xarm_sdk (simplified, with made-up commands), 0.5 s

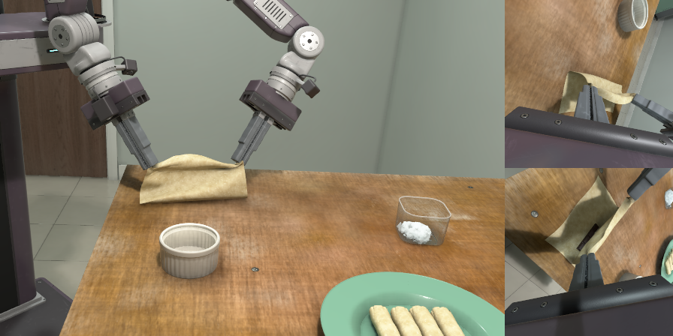R 410 105 75, 52 21 -83, 76 34 56, 2. L 505 254 75, -5 -62 -78, -44 -69 57, 1. Camera 1138 -479 442, -59 72 -37, 75 65 7
right.set_servo_cartesian([410.3, 104.6, 75.5, 146.0, 0.7, 113.4])
right.set_gripper_position(12)
left.set_servo_cartesian([505.2, 254.2, 75.1, 143.7, -13.9, -22.7])
left.set_gripper_position(11)

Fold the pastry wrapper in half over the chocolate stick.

right.set_servo_cartesian([377.6, 125.3, 47.5, 146.2, 0.0, 115.2])
right.set_gripper_position(13)
left.set_servo_cartesian([473.5, 278.0, 47.8, 144.4, -15.2, -24.9])
left.set_gripper_position(22)
